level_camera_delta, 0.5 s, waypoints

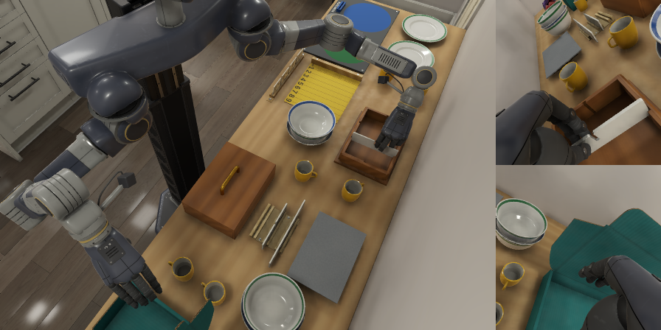R -226 749 217, 0 100 0, 70 0 -72, 96, tips 15 -12 123, 21 106 124, 4 106 125, -13 107 122, -28 104 102. L 435 946 685, -5 100 -6, 53 8 85, 0, tips 16 -40 124, 24 -54 126, 7 -54 125, -10 -43 56, -22 -42 50. Base. Camera 1877, 0 84 54, 100 0 0

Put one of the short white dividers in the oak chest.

R500500500500500500500 L499515500t502485494i499507497m499508496r500500500l501501500 B500500500
